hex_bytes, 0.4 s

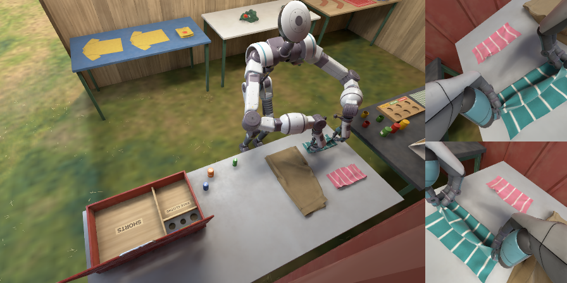R 752 1315 1002, -13 94 32, 53 34 -78, 0, tips 22 52 151, 31 70 154, 6 66 152. L 947 1314 1085, -13 94 33, -33 -35 87, 0, tips 22 -51 151, 30 -70 153, 6 -70 152. Base. Camera 1369, 0 78 62, 100 0 0

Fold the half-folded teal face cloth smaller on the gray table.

7F084E8BD67B7AF801FFF8008008008008008008008008007FF7A48C29A07F47FCFFF800800800800800800800800800800800800
